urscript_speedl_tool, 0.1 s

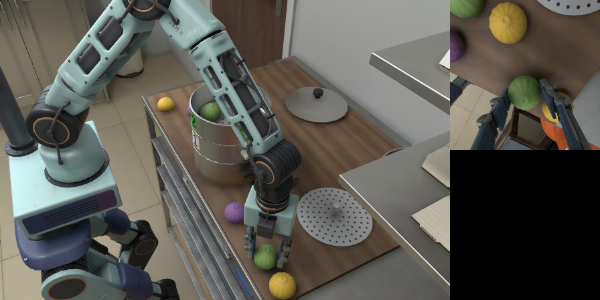R 82 739 479, 0 100 0, 95 0 -32, 53. Base. Camera 789, -1 67 75, 100 1 0

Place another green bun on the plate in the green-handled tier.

speedl(in_tool([-0.002, -0.001, -0.211, 0.00, 0.00, 0.00]), a=5)
rq_move(157)
set_base([0.000, 0.000, 0.00])
